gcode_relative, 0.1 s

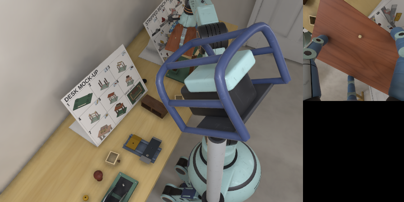R 308 -418 253, 3 11 -99, 17 -98 -10, 139, tips 0 -66 150, 78 38 143, -72 33 147. Base. Camera -38 613 1167, 27 -53 -80, -89 -46 1

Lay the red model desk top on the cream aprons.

G91 G1 X-9.0 Y-12.7 Z-10.1 A0.3 B0.0 C-2.8 S124.3
